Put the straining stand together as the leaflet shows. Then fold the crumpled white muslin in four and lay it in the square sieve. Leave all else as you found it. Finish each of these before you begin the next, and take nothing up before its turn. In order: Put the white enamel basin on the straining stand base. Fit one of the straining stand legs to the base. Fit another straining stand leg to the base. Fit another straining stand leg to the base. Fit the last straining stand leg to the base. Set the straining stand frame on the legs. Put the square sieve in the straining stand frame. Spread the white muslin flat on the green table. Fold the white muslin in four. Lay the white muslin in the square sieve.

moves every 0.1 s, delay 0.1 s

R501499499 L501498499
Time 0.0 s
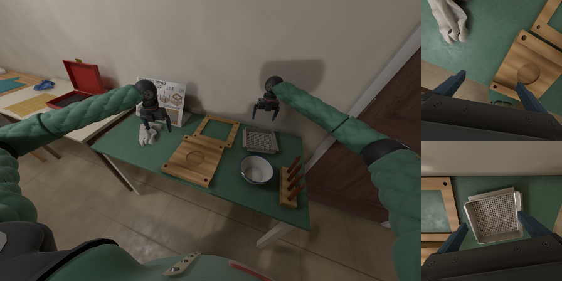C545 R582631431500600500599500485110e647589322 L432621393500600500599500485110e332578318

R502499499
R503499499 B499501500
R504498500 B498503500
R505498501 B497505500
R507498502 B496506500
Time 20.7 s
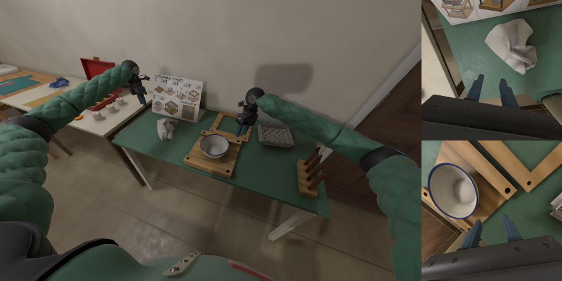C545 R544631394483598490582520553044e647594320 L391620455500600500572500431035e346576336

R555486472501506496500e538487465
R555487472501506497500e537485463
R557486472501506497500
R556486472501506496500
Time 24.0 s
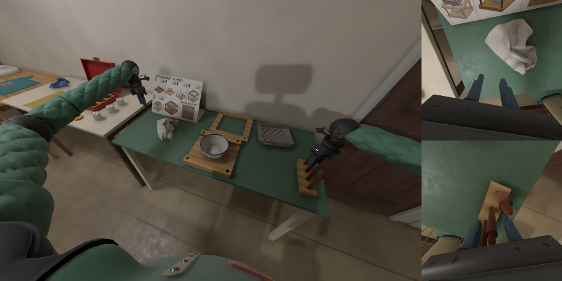C545 R626640354500600500597500526044e693572246 L391620455500600500572500431035e346576337

R499499500500500500460
R499499499500500500460
R500498499500500500480
hold
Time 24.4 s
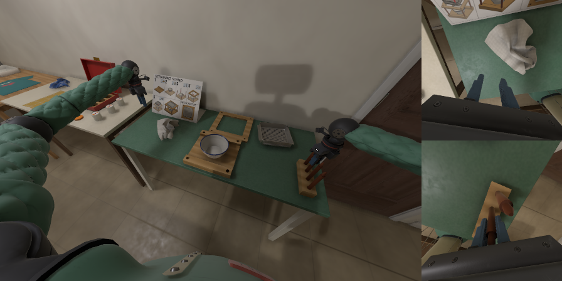C545 R626640354500600500597500526017e692572247 L391620455500600500572500431035e346576337

hold
hold
R500490499
R499480499
R496464499
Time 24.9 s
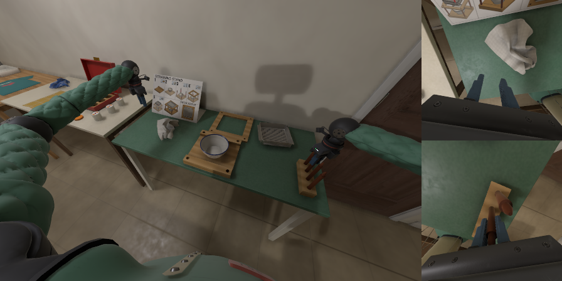C545 R626639354500600500597500526017e692571246 L391620455500600500572500431035e346576337

R490454500
R470460503
R450478506
R439489509e484520553
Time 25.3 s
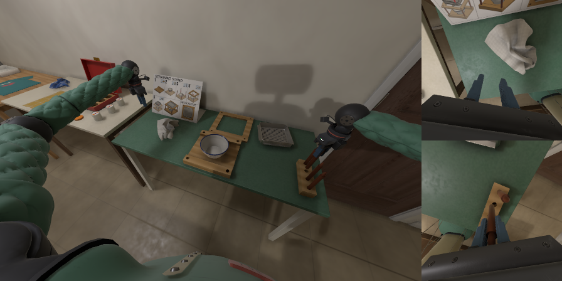C545 R618623355500600500597500526017e691572255 L391620456500600500572500431035e346576337

R436493509e480519557
R436493508e477517558
R437493507
R436493507
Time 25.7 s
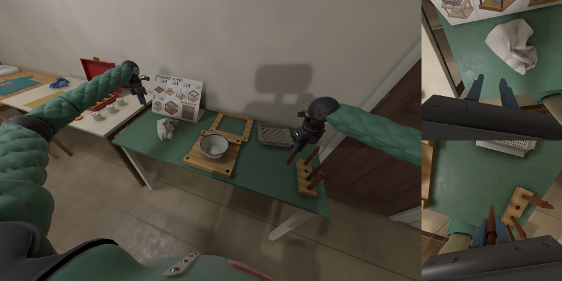C545 R592620359500600500597500526017e683578276 L391620455500600500572500431035e346576336

R437494507
R436494508
R436494508
R436494508e456512556
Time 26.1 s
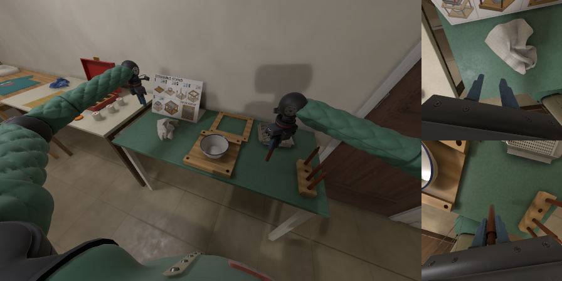C545 R569619362500600500597500526017e673584293 L391620455500600500572500431035e346576336

R438494508e456509552
R438494508e453507550
R437493507e453487552
R437493507e455466552
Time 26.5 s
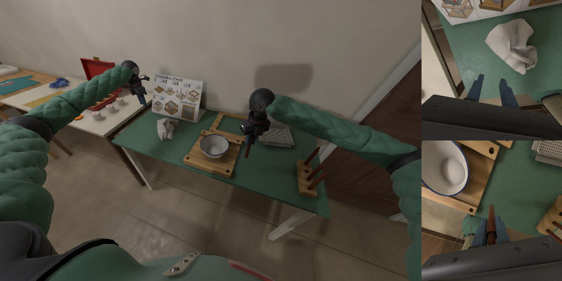C545 R539616366500600499597500526017e650585320 L391620455500600500572500431035e346576336

R437493508e452471548
R438493508e446489542
R437494508
R437493508
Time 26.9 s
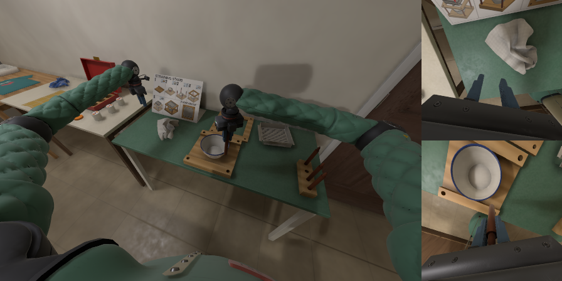C545 R516615369501600499597500526017e636577334 L391620455500600500572500431035e347576336

R438494507
R438494507
R438496507
R442508507e442504519
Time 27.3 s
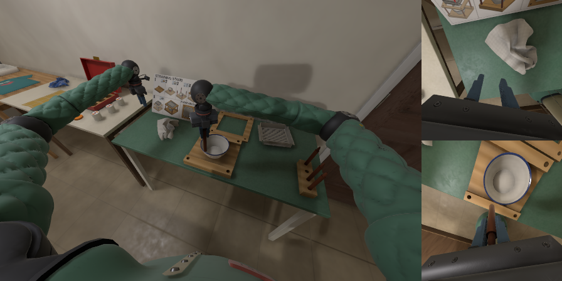C545 R487612373500600499597500526017e605578350 L392620455500600500572500431035e347575336

R450522506
R468531504
R485533501
R497526500
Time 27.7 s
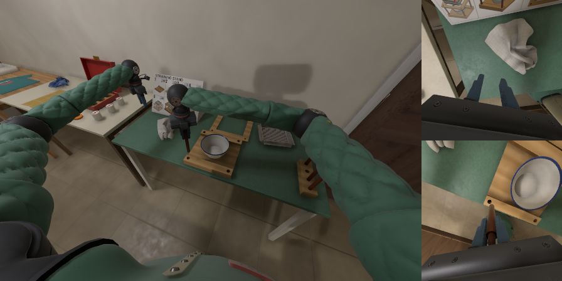C545 R469622375501600499597500526017e592582352 L392620455500600500572500431035e348575336

R501516499
R501509499
R501508498
hold
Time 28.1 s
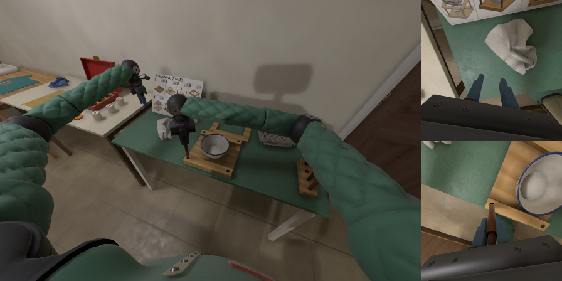C545 R468628376500600500597500526017e591585352 L392620454500600500572500431035e347575336

hold
R501498499
hold
hold
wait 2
